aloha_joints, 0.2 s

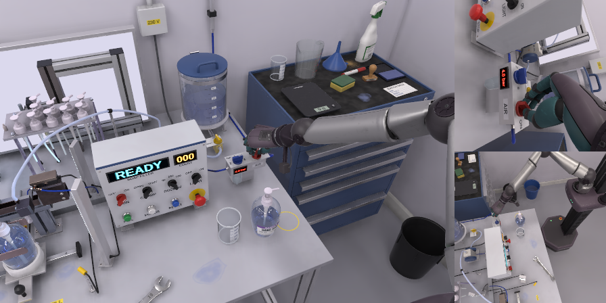R joints 31 70 47 76 -60 6 -31, 757 19 1014, 45 -18 -88, 58 80 13, 3, tips 13 37 124, 23 54 125, 6 55 124, -10 41 57, -21 41 52. Torso joints 843. Camera 29 418 1756, 69 -28 -67, -37 -93 0
[0.546, 1.222, 0.818, 1.325, -1.045, 0.096, -0.537, 0.03, 0.013, 0.037, 0.124, 0.023, 0.054, 0.125, 0.006, 0.055, 0.124, -0.010, 0.041, 0.057, -0.021, 0.041, 0.052, 0.843]

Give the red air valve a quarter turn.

[0.714, 1.479, 1.226, 1.242, -1.035, 0.392, -1.032, 0.00, 0.017, 0.052, 0.118, 0.021, 0.045, 0.122, 0.005, 0.049, 0.121, -0.010, 0.041, 0.057, -0.021, 0.042, 0.052, 0.843]
